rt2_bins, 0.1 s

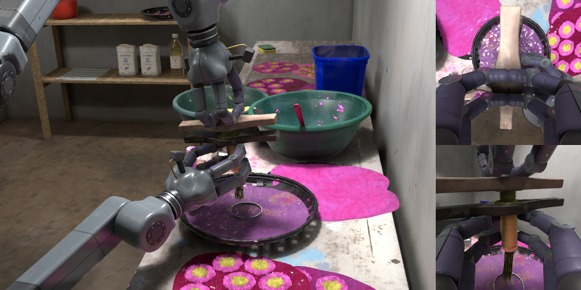R 571 314 909, 51 83 22, 84 -54 11, 24, tips 20 -21 175, 22 23 175, -22 23 175, -22 -20 174. L 562 312 979, 20 9 -98, -13 -98 -11, 0, tips 22 6 152, 22 -7 152, -22 -8 152, -22 6 151. Camera 749 -736 1380, -18 90 -39, 98 18 -4

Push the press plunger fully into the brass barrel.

0 128 128 128 128 128 128 239 128 128 128 128 128 128 128 128 128 128 128 128 128 128 128 128 128 128 255 128 128 128 128 128 128 128 128 128 128 128 128
